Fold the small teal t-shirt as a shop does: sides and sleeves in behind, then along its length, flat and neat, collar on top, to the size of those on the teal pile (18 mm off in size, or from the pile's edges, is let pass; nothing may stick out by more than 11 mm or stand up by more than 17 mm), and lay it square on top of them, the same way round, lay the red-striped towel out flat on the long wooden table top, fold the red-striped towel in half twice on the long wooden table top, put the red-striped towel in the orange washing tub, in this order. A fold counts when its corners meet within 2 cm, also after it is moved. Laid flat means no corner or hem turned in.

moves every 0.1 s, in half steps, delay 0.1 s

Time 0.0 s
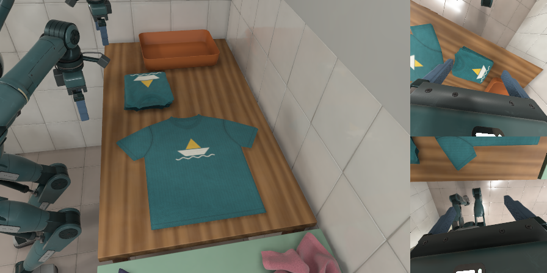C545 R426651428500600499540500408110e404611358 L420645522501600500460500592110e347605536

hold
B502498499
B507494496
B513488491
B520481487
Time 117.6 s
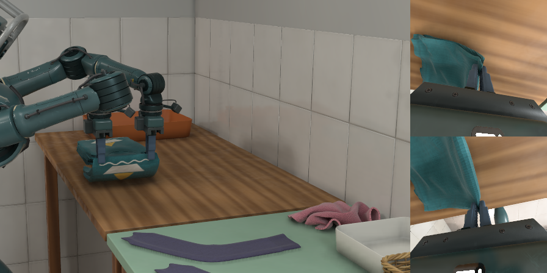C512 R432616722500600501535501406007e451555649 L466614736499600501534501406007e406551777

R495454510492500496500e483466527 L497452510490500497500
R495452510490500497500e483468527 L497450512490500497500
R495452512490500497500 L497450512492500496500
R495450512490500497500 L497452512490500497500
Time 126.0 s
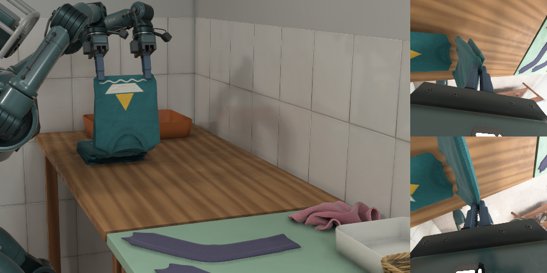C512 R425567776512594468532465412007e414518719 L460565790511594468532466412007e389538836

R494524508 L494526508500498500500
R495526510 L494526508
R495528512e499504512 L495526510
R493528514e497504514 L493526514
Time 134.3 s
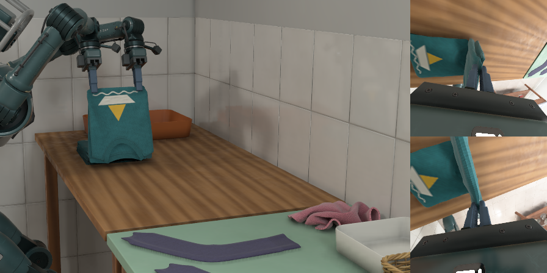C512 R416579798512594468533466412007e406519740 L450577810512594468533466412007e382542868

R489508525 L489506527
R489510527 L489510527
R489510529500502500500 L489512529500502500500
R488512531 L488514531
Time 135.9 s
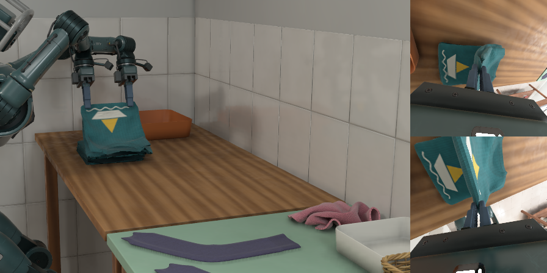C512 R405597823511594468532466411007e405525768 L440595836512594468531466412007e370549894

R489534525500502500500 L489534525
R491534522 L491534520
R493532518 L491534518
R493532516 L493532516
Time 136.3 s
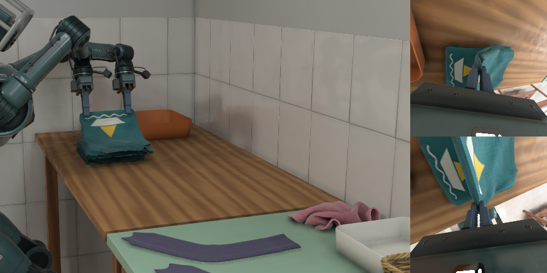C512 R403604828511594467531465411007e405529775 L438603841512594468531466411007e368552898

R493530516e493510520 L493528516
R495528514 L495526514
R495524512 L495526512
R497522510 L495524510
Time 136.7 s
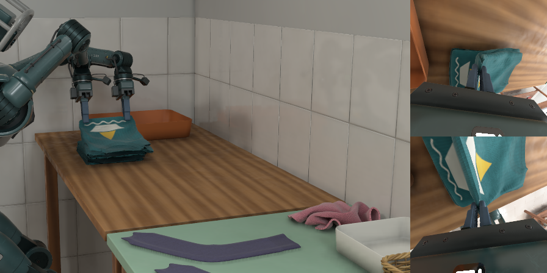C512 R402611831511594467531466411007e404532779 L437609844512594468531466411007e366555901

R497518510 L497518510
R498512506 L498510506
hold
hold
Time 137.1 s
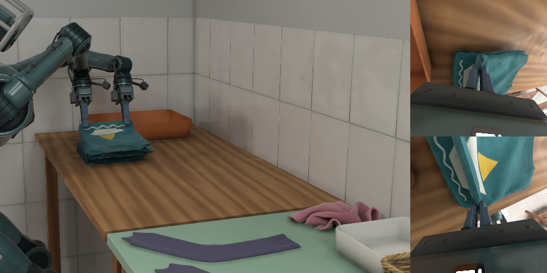C512 R401615833511594467531466411007e404534782 L436613846512594468531466411007e365557903

hold
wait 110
R498502502500500498500 L498504502
R496504506 L496506506498500500500
R495508510 L497508510
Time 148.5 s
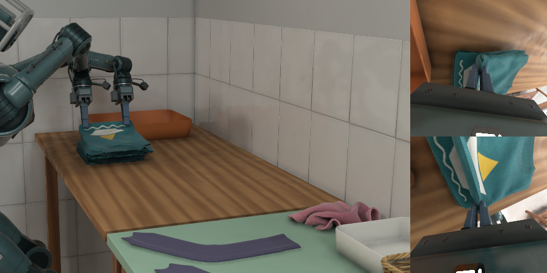C512 R401615833511594467531466411007e404534782 L436613846512594468531466411007e365557903

R495510510498500500500e503516512 L497508510498500500500
R495510510e507522514 L495510510498500500500e490500506
R495510512498500498500e507524514 L495512512496500500500
R493512512e505522516 L495512512
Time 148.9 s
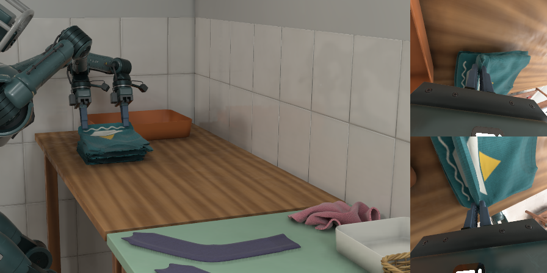C512 R400617835512594467531465412007e404537784 L435615848511593466531464412007e364558905

R493514512498500498500e503522516 L493514512498500498500
R495516510496500498500e503524516 L493514510496500498500
R494516508e503524518 L495516510
R494516508496500498500 L494516508496500498500
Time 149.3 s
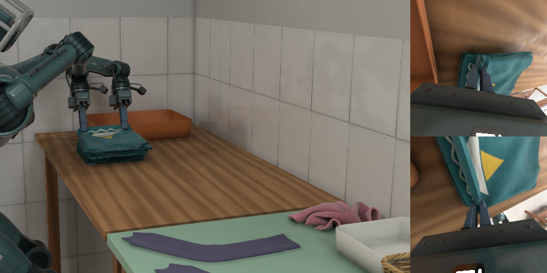C512 R399620838513593465530462412007e405542788 L433618851512593464530462413007e361560907

R494516508496500498500 L494516506496500498500
R496516506 L496516506
R498514504498500500500e504520510 L498514504498500500500
R498512502496500500500e508524508 L498514502498500500500
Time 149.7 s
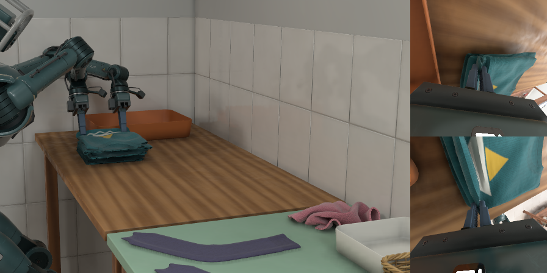C512 R398623839514592462530460413007e404545791 L433621852513591462530460414007e360562909

R498512502e508522506 L498512502496500498500
Re504514504 L500510502
R500508500500500500500
hold
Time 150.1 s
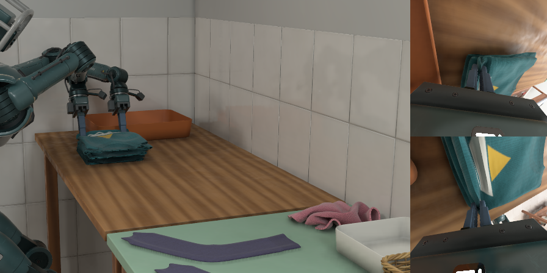C512 R398624840514591461530458414007e406549792 L432622852514590459530457415007e359564910

L500508500502500502500
R500506500500500502513 L500508502502500502513
R500500500502500502500 L498502502504500504500
R500494502504500504500 L500492504506500504500
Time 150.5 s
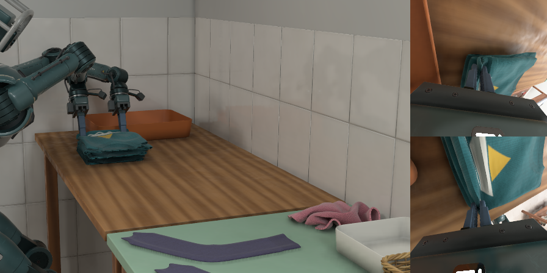C512 R398624840514591460530458414012e405549792 L432623853514590460530457415014e359564910

R498488502 L500486504506500502500
R498492504504500502500 L498492504506500502500
R498494504504500502500 L498496504506500502500
R500496504506500502500 L498496502506500502500
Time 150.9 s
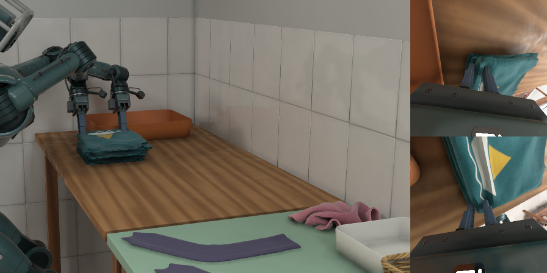C512 R397623840513592463530460413020e406549791 L432621853512592463531461413020e360562909

R498494508506500502500 L496494506506500502500
R495492512508500504500 L495492512508500504500
R493488516512500505500 L495488516512500505500
R495484516516500505500 L495484518516500505500
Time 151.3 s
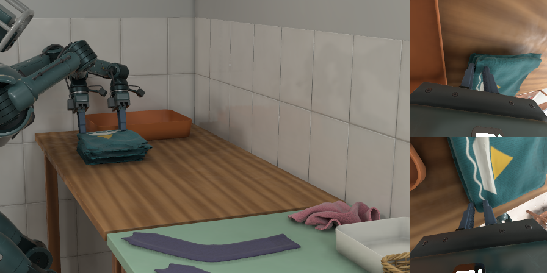C512 R397622842511594467531465412020e407548790 L431620855511594468531466411020e360560908

R495478516518500505500 L495478516518500505500
R495472512518500507500 L495472512518500507500
R498464504520500507500 L498464504518500509500
R504456494522500507500 L504456494520500509500
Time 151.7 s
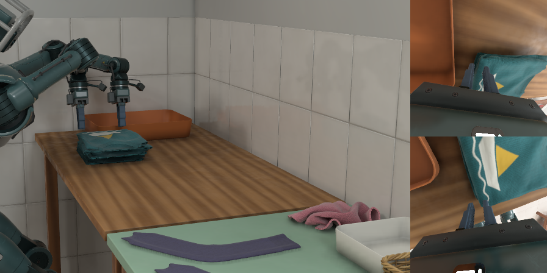C512 R395617845507597479532478408020e409545786 L430616858507598480532479408020e361555905

R509448476520500507500 L511448475520500507500
R516444455518500507500 L516444457520500505500
R523446435516500507500e535468400 L525446435516502505500
R530454418512500505500e533474390 L530454418514500505500
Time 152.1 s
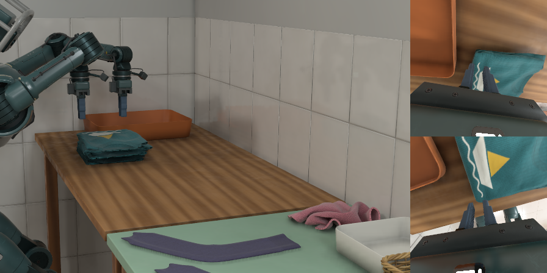C512 R397607841502600494533494406020e416540772 L432605854502600494533494406020e367547896

R534468412506500504500e527486395 L534468410508500504500
R532484418e520496411 L532482418
R519494449 L520494451
L507498482
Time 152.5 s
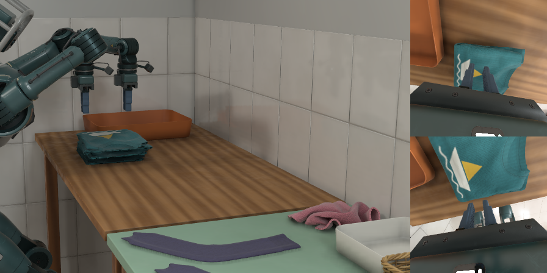C512 R404599823500600500533501406020e421536750 L438598836499600501533502406020e378543879

hold
hold
R497504486 L512504491
R497508472500500500503 L523508485500500500503
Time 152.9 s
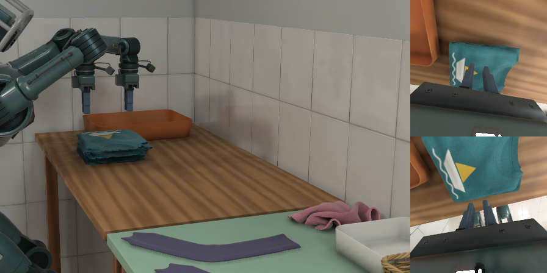C512 R405599821500600500533500406020e422536748 L439597834499600501533501406020e379543877

R496512464 L531514478
R496516462 L533516476500498498500
R494520458500498500500 L537520474
R494524454500498500504 L539524472500500498504
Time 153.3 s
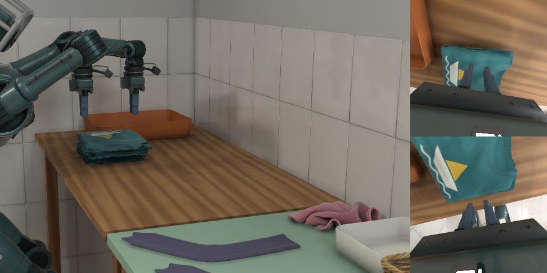C512 R404602814500600500533500406023e423537742 L445600830499600501534501406023e383546871

R494528452 L541530472
R496530454e502506462 L539532472
R496534456 L537534474500498498500
R496536458500498500500 L537536474
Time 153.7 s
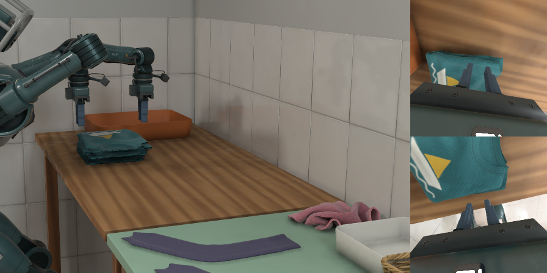C512 R402607804500600500534500406027e424539733 L453606824499600501534501406027e388552861

R496540458 L537542474
R496542460500500500503 L533546474498500500503
R498544466 L527546479
R499546474 L521546483500500498500
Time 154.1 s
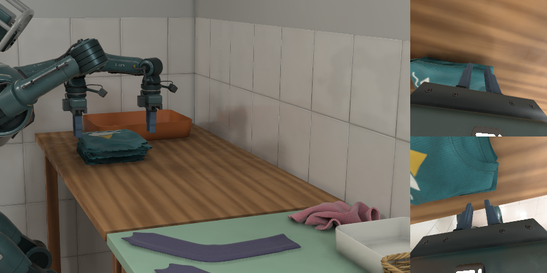C512 R401616796500600500535500406030e425542726 L461614818500600500534500406031e393561850

R501544484 L513544489
R502540494e506512508 L506542494
R502536498 L502538498
R500530498 L500532498
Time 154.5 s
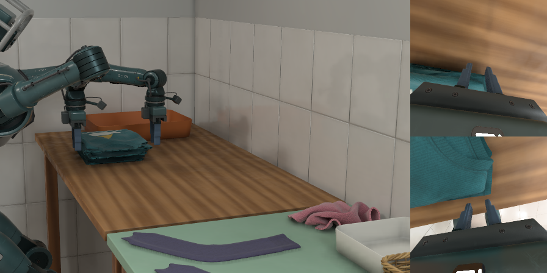C512 R401625792500600500534500406030e427546725 L464624816500600500534500406030e394567845

R500518498 L500518500
hold
hold
hold
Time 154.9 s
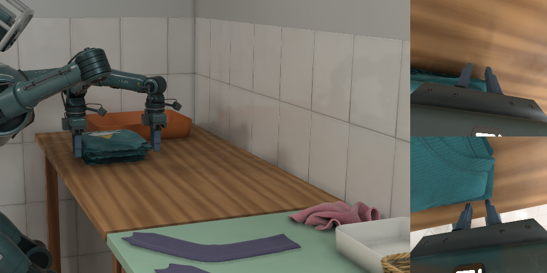C512 R401629791500600500534500406030e428548726 L464628816501600500534500406030e394570845

R502500502 L498500500
R504500504 L494500500
R504498504 L494498500
R504498504 L494498500
R506498504 L492498498
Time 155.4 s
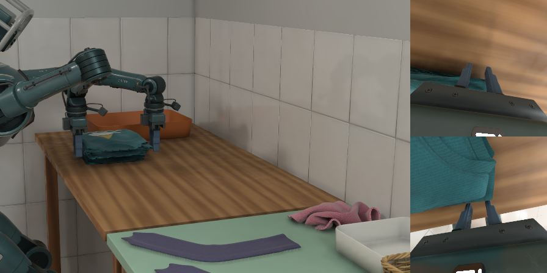C512 R402629792500600500535500406030e428548726 L463628816501600500534500406030e394569847

R506500504 L492498498
R508498504 L492498498
R508498504 L492496498
R508496502 L492496498500500500497
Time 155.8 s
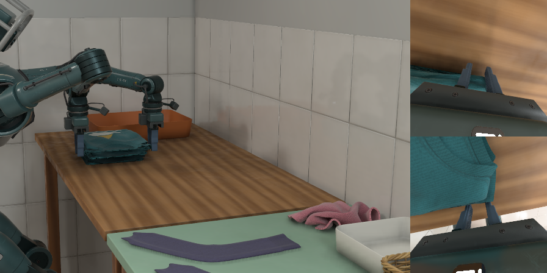C512 R403629793500600500535500406030e428548726 L461628815501600500534500406030e394567849

R508496502 L492494496500500500496
R508496504 L492494496
R508496504 L492496496500500500503
R508498504 L492498496
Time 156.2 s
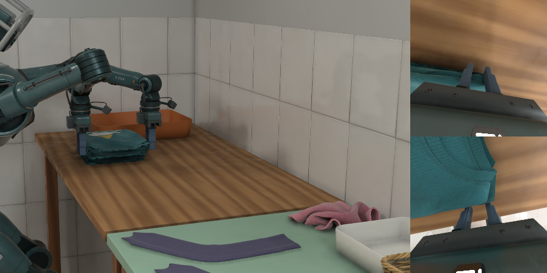C512 R405628793500600500534500406030e428548726 L460626815501600500535500406026e394565851

R508498502 L492498496500500502500
R508498502 L492498496
R508498504500500498497 L492500496
R508498506500500498509 L492502496
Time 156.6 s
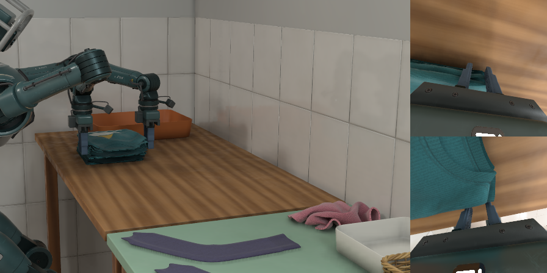C512 R406627793499600500534500406030e428549725 L458625814501600500535500406029e393564852

R508498506 L492504494
R504500502
hold
L498502500
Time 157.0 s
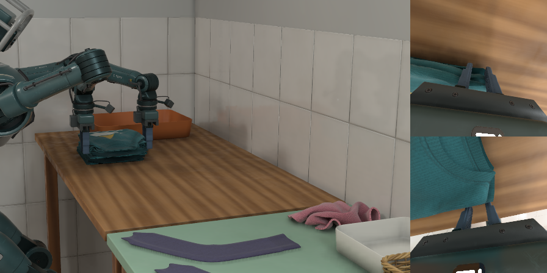C512 R407627794500600500534500406029e428549726 L457625814500600500535500406029e393564853

hold
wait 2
R492498496 L510498503
R484494493 L520494507
R480484493 L522484509
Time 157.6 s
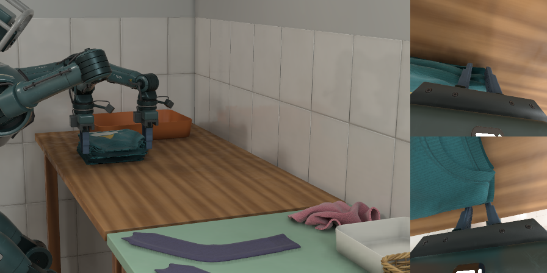C512 R407627794500600500534500406029e428548726 L458625814500600500535500406029e393564852

R482472497 L516474509
R488462501e488478495 L508462508
R492458504e486476497 L502456506
R497454512e490478499 L496450508
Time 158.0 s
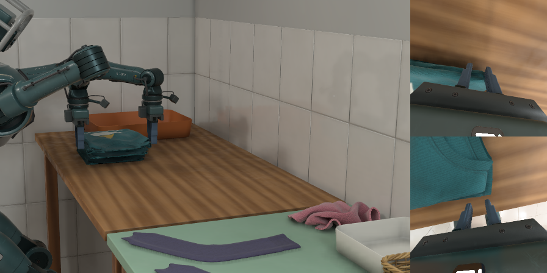C512 R403622793500600500534500406029e426545725 L461620816500600500535500406029e393564848

R499450518e492480506 L489448513
R503452522e491478510 L483450515
R505456526 L479454517
R505464528 L477464519
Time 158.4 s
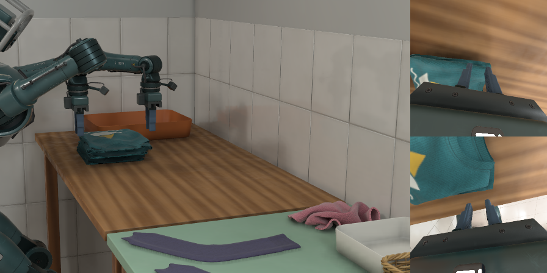C512 R403611796500600500534500406029e424541726 L459610818500600500534500406029e392558851

R504470532 L473472519
R506478536 L467478518e478466543
R506482538 L463480520
R506486540 L463486520
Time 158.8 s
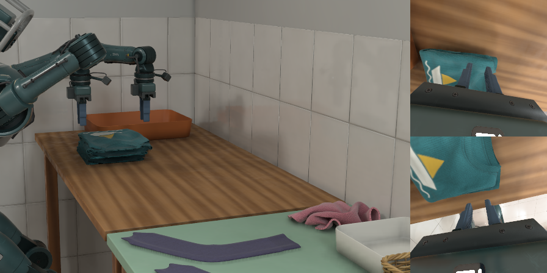C512 R405605803500600500534500406029e423538731 L453603822500600500534500406029e388551860

R508490538 L465492518
R508494534 L467494516
R505496528 L473496513
R503498518 L482498509
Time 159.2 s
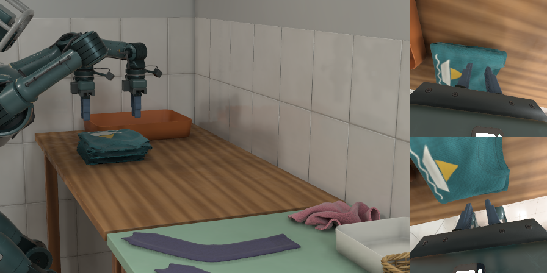C512 R406602811500600500534500406029e423538739 L446601826500600500534500406029e384546868

hold
hold
hold
hold
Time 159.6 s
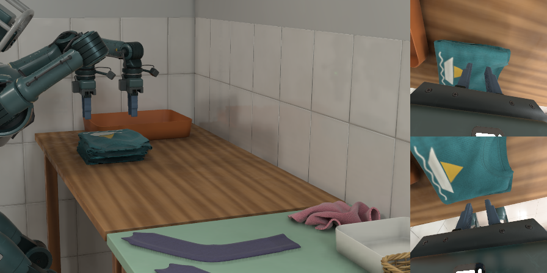C512 R406602813500600500534500406029e423538741 L444601827500600500534500406029e382545871

R505506490 L508508492
R511514477 L515514481
R514522467e504508468 L523522473
R514528465e504510466 L523526471
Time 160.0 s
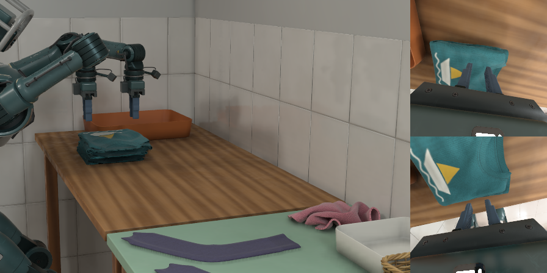C512 R408604810500600500534500406029e424538738 L446603824500600500534500406029e384547869

R514532467e506514468 L521532473
R514538469e508518470 L521538475
R513540473 L517540479
R511542479 L513542483
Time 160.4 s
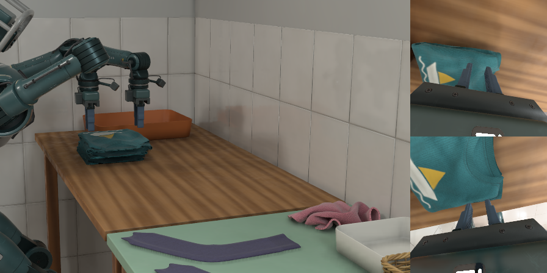C512 R411611803500600500534500406029e425541732 L450610819500600500534500406029e388551862

R507540488 L509540488
R506540492 L506540492
R504536496 L504536496
R502530496 L502530498
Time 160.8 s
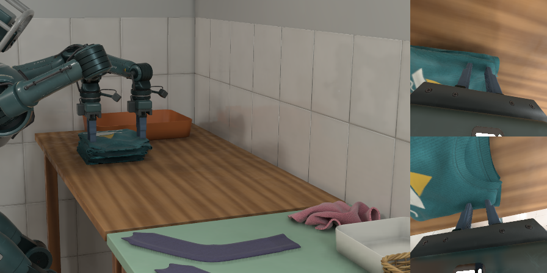C512 R412620801500600500534500406029e427546730 L452618816500600500535500406029e390556859

R502518498 L500518498
R500506500
hold
hold
hold
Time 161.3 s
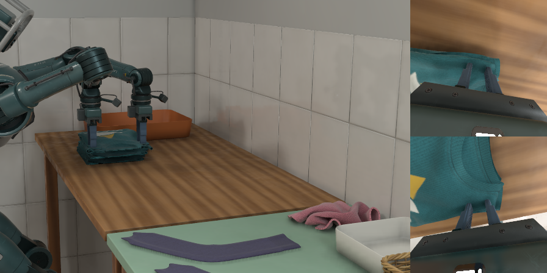C512 R412623800500600500534500406029e428548730 L452621816500600500534500406029e391558859

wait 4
R500502500 L500502500
hold
R500504500 L500504500
hold
L500504500
R500502500
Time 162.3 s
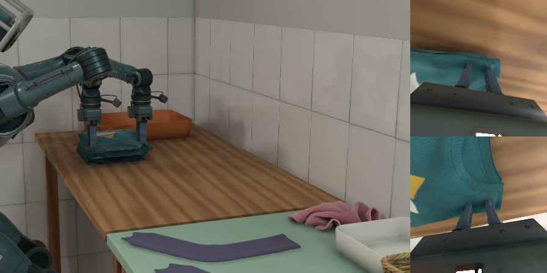C512 R412623800500600500534500406029e428548730 L452622816500600500535500406029e391558859

L500504500
hold
R500502500
R502502500
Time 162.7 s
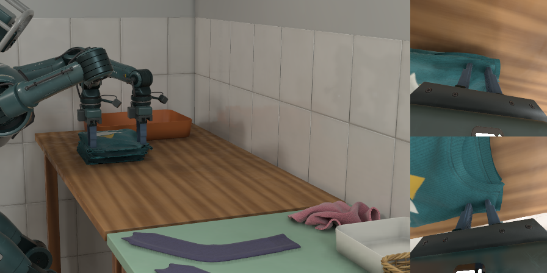C512 R412624800500600500534500406029e428548730 L452622816500600500534500406029e391559859

L498502500
R504502500
R504502502 L498502500
L498502498
R502502502
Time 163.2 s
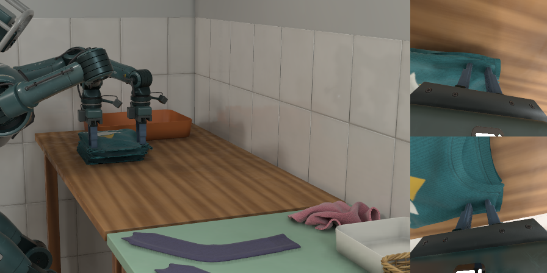C512 R413624801500600500534500406029e428548730 L452623816500600500534500406029e391559859

R504502502 L498502498
hold
L498502500
hold
hold
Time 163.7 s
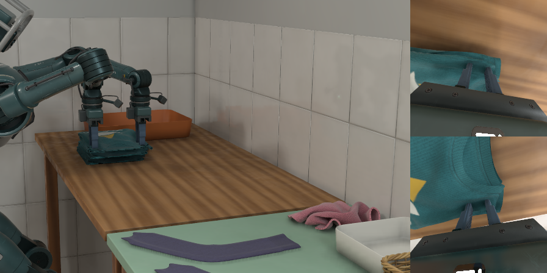C512 R413624801500600500534500406029e429548730 L451623816500600500534500406029e391558859

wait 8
R502502500
R504502500
R506502502
R506502502
R506502502
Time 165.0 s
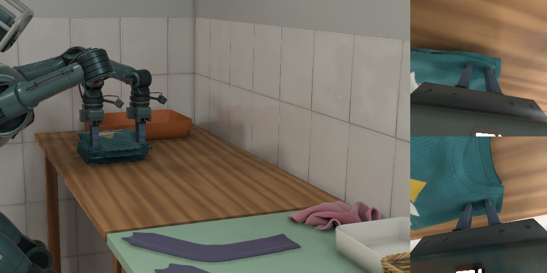C512 R414624801500600500534500406029e429549730 L451623816500600500534500406029e391558860

R506502502
R506502502
hold
hold
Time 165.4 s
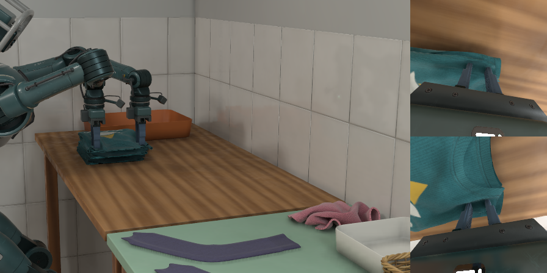C512 R415624801500600500534500406029e429549730 L451623816500600500534500406029e391558860

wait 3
R500494502
R500486502
R500482500
R498486498
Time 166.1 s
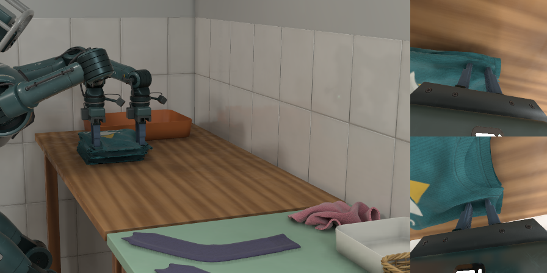C512 R415622801500600500534500406029e429548730 L451623816500600500534500406029e391558860

R492492490
R483498483
R479500479
R479502481
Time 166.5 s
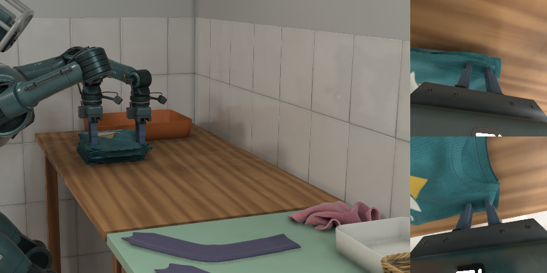C512 R413621799500600500534500406029e428547728 L451623816500600500534500406029e391558860

R483506485
R489512489
R496518494
R498520496
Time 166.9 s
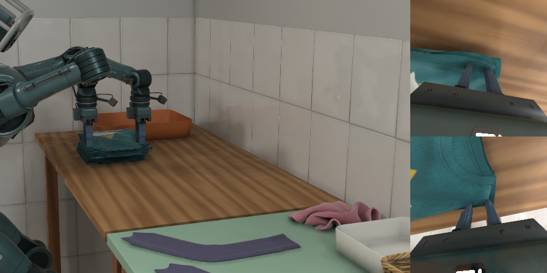C512 R410622796500600500534500406029e428548726 L451623816500600500534500406029e391558860

R498512498
hold
R500502500
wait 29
R500500500
R500490500e496490498
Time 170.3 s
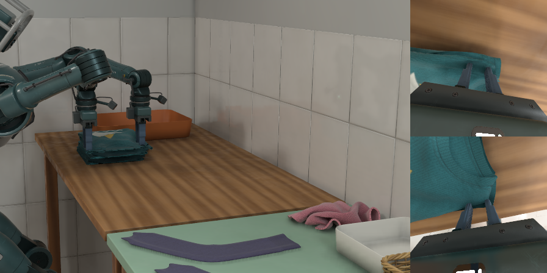C512 R409624796500600500534500406029e428549726 L451623816500600500534500406029e391558860

R500480500e494486496
R500478500e494488494
R502480498e496492492
R505486490e495496484
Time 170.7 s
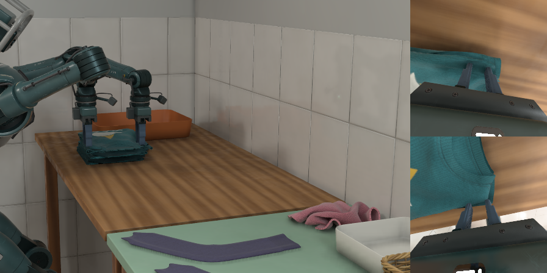C512 R410621796500600500534500406029e427547725 L451623816500600500534500406029e391558860

R509492480
R514498467
R518500459
R518504459
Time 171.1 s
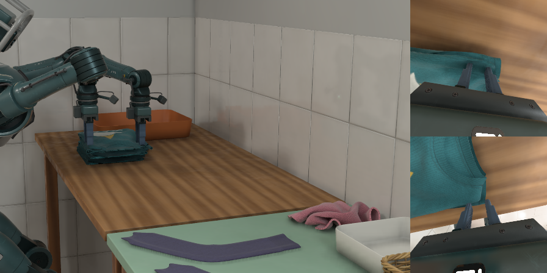C512 R412619791500600500534500406029e426547720 L451623816500600500534500406029e391558860

R516508465
R511514477
R507522488
R502524494
